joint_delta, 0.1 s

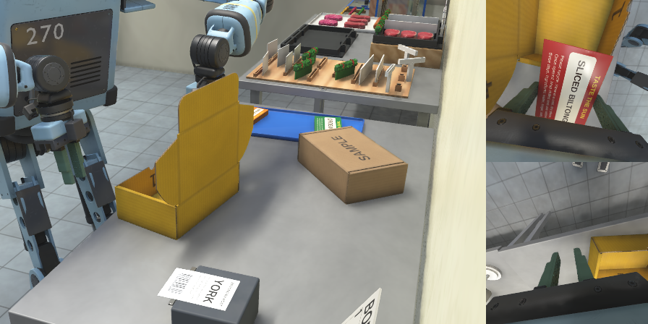R joints 92 48 -100 130 -121 78 -115, 365 -173 131, 20 4 -98, -37 93 -4, 26. L joints 98 44 -106 117 -103 76 -3, 387 192 116, -1 2 -100, -98 -21 1, 96. Torso joints 489. Base. Camera 1294 -691 659, -60 67 -44, 73 68 2

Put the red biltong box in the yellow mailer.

R500501500501500500500500 L498397510442516507536498 B500500500
